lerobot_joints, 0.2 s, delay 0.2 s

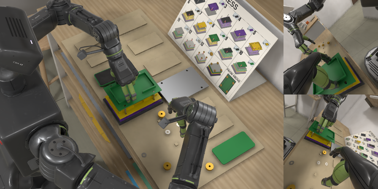R joints 76 63 -67 107 108 -71 -34, 437 -212 127, -1 1 -100, 26 97 1, 80, tips 15 -1 124, 24 94 126, 6 95 125, -10 40 66, -21 39 60. L joints 71 35 -66 122 84 -71 -8, 356 5 110, 7 -1 -100, -1 100 -1, 71, tips 14 -6 126, 23 -92 127, 6 -92 125, -10 -43 56, -22 -41 51. Torso joints 336. Base. Camera 3 -709 1191, 30 50 -81, 85 -52 0
{"right_j1.pos": 76.3, "right_j2.pos": 63.1, "right_j3.pos": -67.1, "right_j4.pos": 106.6, "right_j5.pos": 107.9, "right_j6.pos": -70.8, "right_j7.pos": -34.3, "right_grip.pos": 83, "right_thumb_x.pos": 14.8, "right_thumb_y.pos": -0.6, "right_thumb_z.pos": 124.4, "right_index_x.pos": 24.0, "right_index_y.pos": 94.5, "right_index_z.pos": 125.6, "right_middle_x.pos": 6.3, "right_middle_y.pos": 94.6, "right_middle_z.pos": 125.0, "right_ring_x.pos": -9.9, "right_ring_y.pos": 40.0, "right_ring_z.pos": 65.8, "right_little_x.pos": -21.5, "right_little_y.pos": 38.7, "right_little_z.pos": 59.9, "left_j1.pos": 70.8, "left_j2.pos": 34.7, "left_j3.pos": -65.8, "left_j4.pos": 121.9, "left_j5.pos": 83.9, "left_j6.pos": -71.5, "left_j7.pos": -8.3, "left_grip.pos": 74, "left_thumb_x.pos": 14.3, "left_thumb_y.pos": -5.9, "left_thumb_z.pos": 125.7, "left_index_x.pos": 23.3, "left_index_y.pos": -91.9, "left_index_z.pos": 126.5, "left_middle_x.pos": 6.2, "left_middle_y.pos": -91.9, "left_middle_z.pos": 125.3, "left_ring_x.pos": -10.1, "left_ring_y.pos": -43.2, "left_ring_z.pos": 55.6, "left_little_x.pos": -21.9, "left_little_y.pos": -41.5, "left_little_z.pos": 50.9, "t1.pos": 335.7, "forward.pos": 0.0, "left.pos": 0.0, "turn_left.pos": 0.0}

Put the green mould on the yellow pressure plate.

{"right_j1.pos": 76.3, "right_j2.pos": 63.1, "right_j3.pos": -67.1, "right_j4.pos": 106.6, "right_j5.pos": 107.9, "right_j6.pos": -70.8, "right_j7.pos": -34.4, "right_grip.pos": 84, "right_thumb_x.pos": 15.5, "right_thumb_y.pos": -0.6, "right_thumb_z.pos": 124.4, "right_index_x.pos": 24.0, "right_index_y.pos": 94.9, "right_index_z.pos": 125.6, "right_middle_x.pos": 6.3, "right_middle_y.pos": 95.0, "right_middle_z.pos": 125.0, "right_ring_x.pos": -9.9, "right_ring_y.pos": 39.9, "right_ring_z.pos": 65.7, "right_little_x.pos": -21.3, "right_little_y.pos": 38.6, "right_little_z.pos": 60.0, "left_j1.pos": 70.6, "left_j2.pos": 34.8, "left_j3.pos": -65.9, "left_j4.pos": 121.9, "left_j5.pos": 83.5, "left_j6.pos": -71.2, "left_j7.pos": -8.5, "left_grip.pos": 59, "left_thumb_x.pos": 16.0, "left_thumb_y.pos": -43.8, "left_thumb_z.pos": 119.8, "left_index_x.pos": 22.6, "left_index_y.pos": -73.5, "left_index_z.pos": 126.6, "left_middle_x.pos": 6.1, "left_middle_y.pos": -72.4, "left_middle_z.pos": 122.3, "left_ring_x.pos": -10.4, "left_ring_y.pos": -42.7, "left_ring_z.pos": 55.8, "left_little_x.pos": -21.6, "left_little_y.pos": -41.5, "left_little_z.pos": 50.9, "t1.pos": 335.7, "forward.pos": 0.1, "left.pos": 0.0, "turn_left.pos": 0.0}
